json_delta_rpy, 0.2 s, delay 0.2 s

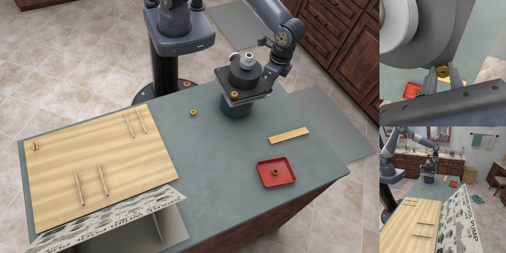R 571 198 1034, 0 0 -100, -56 83 0, 24. Base. Camera 1114 -318 1782, -51 21 -83, 33 94 3

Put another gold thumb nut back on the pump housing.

{"arm": {"position": {"x": 0.3, "y": 0.2, "z": -1.3}, "rotation": {"roll": 0.1, "pitch": 0.3, "yaw": 0.1}, "grip": 0.31}}
